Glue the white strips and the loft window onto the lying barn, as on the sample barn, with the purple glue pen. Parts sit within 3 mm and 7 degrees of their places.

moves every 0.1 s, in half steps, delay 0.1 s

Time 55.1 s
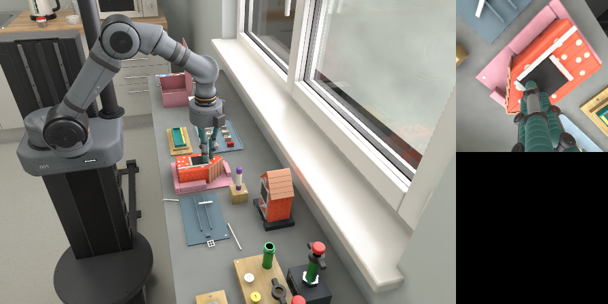C536 R485661469500600500403500477013e435560454

hold
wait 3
R500500500500500500505
hold
hold
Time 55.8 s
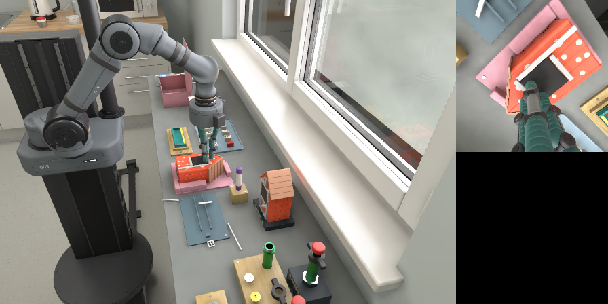C536 R485661469500600500403500477013e435560454

hold
R500496497
R500484497500500497500
R494478486498502490500
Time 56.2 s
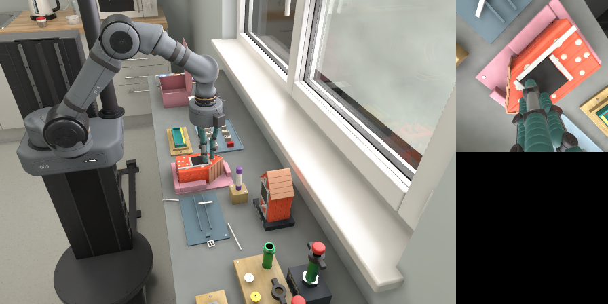C536 R484661469500600500403500477019e435560454

R477480463490508475500
R461486441486514461500
R453488432490516454500
R453490429496516456500
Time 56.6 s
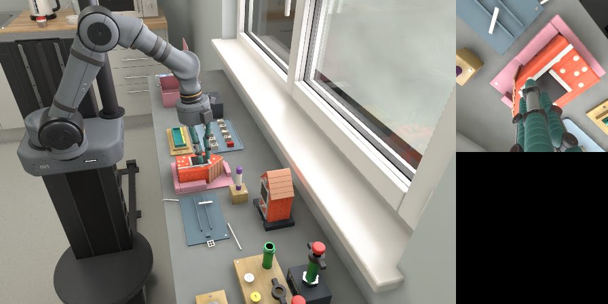C536 R480657461517598493403516482018e421553450

R450496429501516466500
R446508431500518479500
R448534435490520499500e475512492
R455556442478522515500
